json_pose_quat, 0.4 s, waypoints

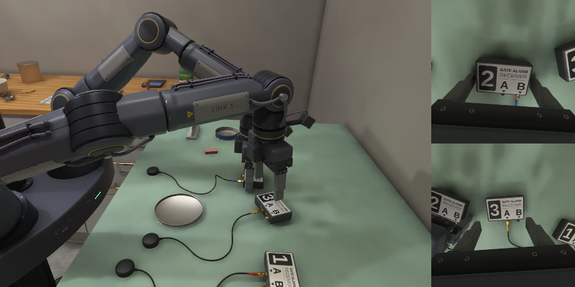R 649 43 82, 7 4 -100, 54 -84 0, 79. L 597 167 17, 0 0 -100, 8 -100 0, 98. Camera 640 -515 467, -18 87 -46, 98 21 1
{"right": {"position": [0.649, 0.043, 0.082], "rotation": [0.011, -0.958, -0.283, -0.040], "gripper": 0.079}, "left": {"position": [0.597, 0.167, 0.017], "rotation": [0.001, -0.999, -0.042, 0.002], "gripper": 0.098}}

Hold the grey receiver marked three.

{"right": {"position": [0.649, 0.043, 0.083], "gripper": 0.106}, "left": {"position": [0.596, 0.167, 0.018]}}
